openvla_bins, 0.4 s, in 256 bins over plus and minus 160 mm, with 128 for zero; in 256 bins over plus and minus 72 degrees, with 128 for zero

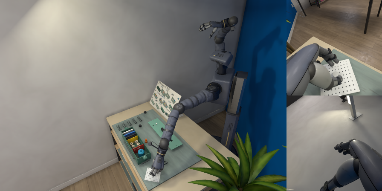R 525 -522 1462, -55 51 67, -84 -36 -41, 96, tips 15 -12 123, 21 106 124, 4 106 125, -13 107 122, -28 104 102. L 64 553 1274, -33 78 53, 10 -53 84, 32, tips 15 -23 124, 24 -71 126, 6 -71 126, -10 -40 66, -22 -39 59. Base. Camera 1219, -10 -84 -53

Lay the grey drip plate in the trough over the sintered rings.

128 128 128 128 128 128 255 128 128 128 128 128 128 128 128 128 128 128 128 128 128 128 131 128 128 126 154 147 87 128 128 128 128 128 128 128 128 128 128 128 128 128 128 128 128 128 128
